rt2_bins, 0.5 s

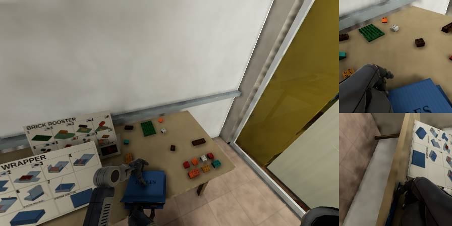R 259 106 773, 69 -5 -72, 9 100 2, 50, tips 15 2 124, 15 91 126, 6 44 75, -10 40 66, -21 39 60. L 404 99 819, -12 -44 -89, -99 1 13, 68, tips 15 8 123, 15 -106 124, 6 -44 75, -10 -40 66, -21 -39 60. Base. Camera 116 -6 1444, 79 -6 -61, -7 -100 0

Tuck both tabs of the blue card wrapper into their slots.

0 157 122 128 127 122 141 127 128 128 128 128 128 128 128 128 128 128 128 128 128 128 128 157 126 127 143 139 123 78 129 128 129 128 128 128 128 128 128 128 128 128 128 128 128 128 128 128
